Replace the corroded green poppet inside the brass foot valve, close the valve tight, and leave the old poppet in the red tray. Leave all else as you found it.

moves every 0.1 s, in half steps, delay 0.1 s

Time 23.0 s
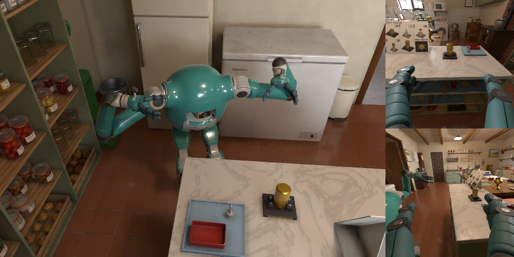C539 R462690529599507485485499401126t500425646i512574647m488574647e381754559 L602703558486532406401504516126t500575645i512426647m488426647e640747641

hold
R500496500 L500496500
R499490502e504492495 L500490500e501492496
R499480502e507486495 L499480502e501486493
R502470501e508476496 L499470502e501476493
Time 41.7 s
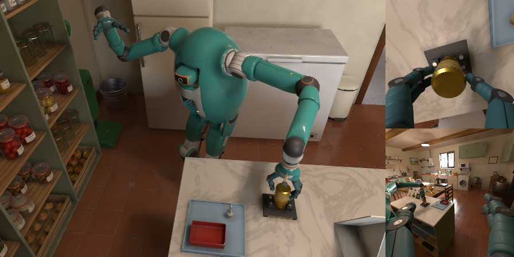C539 R404631591539507408408499461126t500425646i512574647m488574647e395695672 L584733444500600500421500561060t500539645i512463647m488462646e612659512

L500500500500608500500
L498500499500606500500
L500500500500590500500
L500500500502570501500
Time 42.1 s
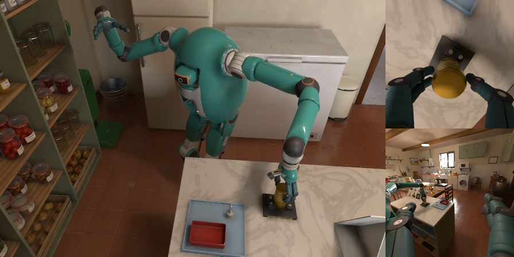C539 R404631591539507408408499461126t500425646i512574647m488574647e395695672 L584733444500600500489500599060t500539645i512463647m488462646e612660512

L500500500502550501500
L500500500500532500500
L500500500500516500500
hold
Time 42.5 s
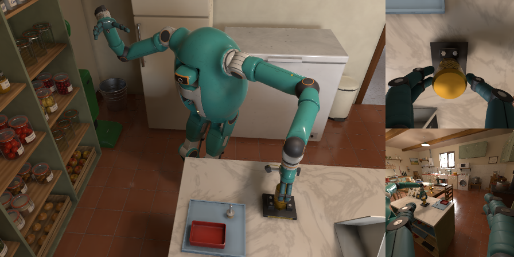C539 R404631591539507408408499461126t500425646i512574647m488574647e395695672 L584733444500600500522500597059t500539645i512463647m488462646e612661512

hold
Lt500496500i500504500m500504500
L500500500500498500500t500495500i500505500m500505500
Lt500495500i500505500
L500500500500494500500t500495500i500505500m500505500
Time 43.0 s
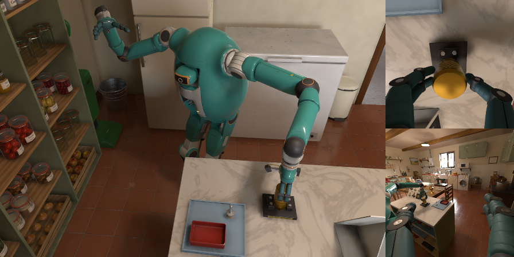C539 R404631591539507408408499461126t500425646i512574647m488574647e395695672 L584733444500600500522500597053t500536645i512466647m488466646e612661512

L500500500500480500500t500495499i500504499
L500500500500462500500t500482496i500514497m500514498
L500500500498442499500t500471490i500522494m500522494
L500498500498424499500i500522494m500522494
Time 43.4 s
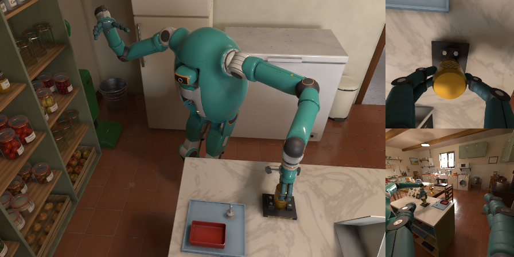C539 R404631591539507408408499461126t500425646i512574647m488574647e395695672 L584733444500600500501500600048t500533645i512469646m488468647e612660512

L500498500500408500500t500474491
L500498500500398500500t500477493i500519495m500519495
L502498501500394500500t500480495i500517496m500518496
L502498501500392500500t500481495i500516496m500516496e497484497
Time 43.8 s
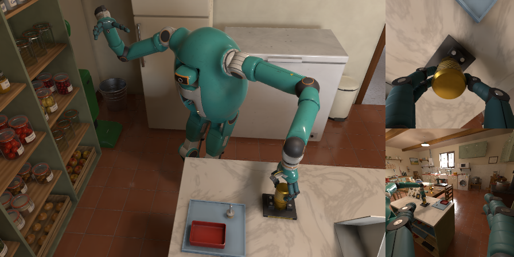C539 R404631591539507408408499461126t500425646i512574647m488574647e395695672 L584733444500600500435500576047t500532645i512469646m488468646e612659512

L500498503501390498500t500482496i500515497
L500498503500390497500t500483496m500515497
L500498503498392499500i500514497m500514497
L499498504500392500500t500484496
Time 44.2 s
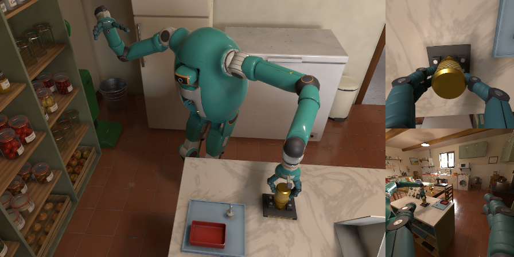C539 R404631591539507408408499461126t500425646i512574647m488574647e395695672 L584733443500600500400500503047t500532645i512469647m488468647e611656512

L499498504500392500500
L499498504501392498500
L497498503501392498500i500513497
L497498503500392500500m500513497
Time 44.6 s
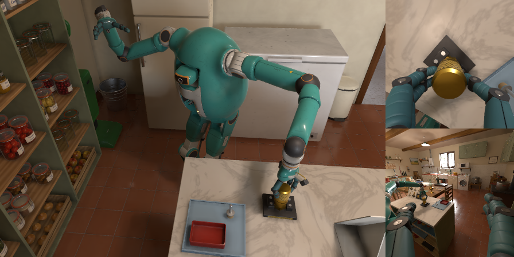C539 R405631591539507408408499461126t500425646i512574647m488574647e395695672 L585733443500600500430500429047t500533645i512469647m488468647e610655511

L496498505500392500500
L496498505500392500500
L496498502500390500500
L496498502500390500500
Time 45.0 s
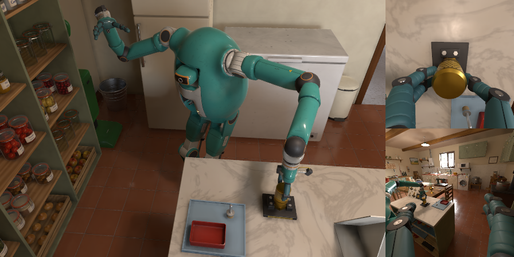C539 R405631591539507408408499461126t500425646i512574647m488574647e395695672 L585733444500600499505499400047t500533645i512469647m488468646e610653511

L496498502500392500500
L494498501500392500500
L494498501500392500500e491482495
L496496499500392500500
